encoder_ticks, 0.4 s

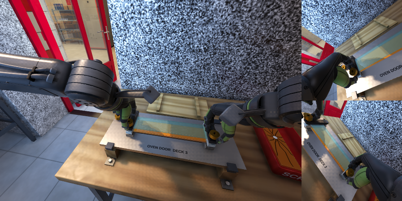R joints 138 52 -113 134 88 -63 63, 374 -130 132, 0 -1 -100, 93 36 0, 29, tips 14 25 124, 24 69 126, 6 69 125, -10 40 63, -21 39 58. L joints 131 47 -103 135 85 -83 91, 372 140 132, -1 0 -100, -100 -6 1, 28, tips 15 -25 124, 23 -68 125, 6 -68 125, -10 -40 61, -22 -40 55. Torso joints 296. Base. Camera 106 16 430, 79 15 -59, 18 -98 0
3612,2638,766,3578,3055,1327,2768,29,14,25,124,24,69,126,6,69,125,-10,40,63,-21,39,58,3534,2583,876,3588,3015,1104,3087,28,15,-25,124,23,-68,125,6,-68,125,-10,-40,61,-22,-40,55,296,0,0,2048

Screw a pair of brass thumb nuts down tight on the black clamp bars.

3419,2727,919,3461,3299,1381,2081,28,15,25,124,24,69,126,6,69,125,-10,40,66,-21,39,60,3579,2386,809,3485,3157,932,3544,28,15,-25,124,23,-68,125,6,-68,125,-10,-40,64,-21,-39,58,296,0,0,2048
